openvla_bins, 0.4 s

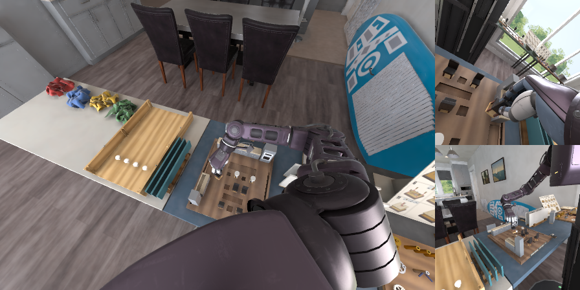R 9 108 624, -4 57 82, -65 61 -46, 1, tips 13 32 104, 20 46 105, 5 46 105, -8 35 47, -18 35 43. Base. Head -25 58. Camera 748, 0 -53 -85

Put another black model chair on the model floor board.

154 156 143 128 96 77 0 128 128 128 128 128 128 128 128 128 128 128 128 128 128 128 128 128 128 128 128
